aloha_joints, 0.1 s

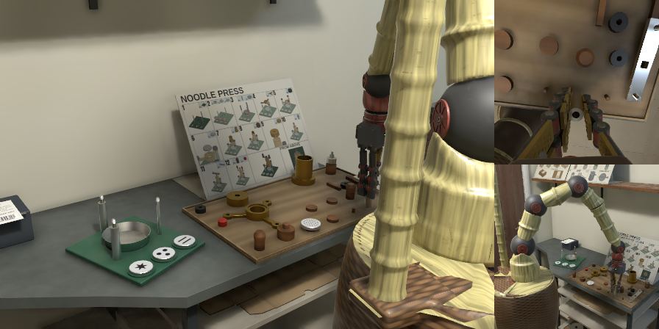R joints 24 22 35 94 0 28 -47, 516 -215 861, 0 0 -100, 38 -92 0, 16. Torso joints 261. Base. Camera -429 566 1372, 85 -39 -35, -41 -91 1
[0.419, 0.383, 0.616, 1.648, 0.003, 0.494, -0.813, 0.12, 0.261, 0.000, 0.000, 0.000]

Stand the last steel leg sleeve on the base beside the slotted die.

[0.419, 0.328, 0.592, 1.672, 0.003, 0.549, -0.813, 0.00, 0.261, 0.000, 0.000, 0.000]
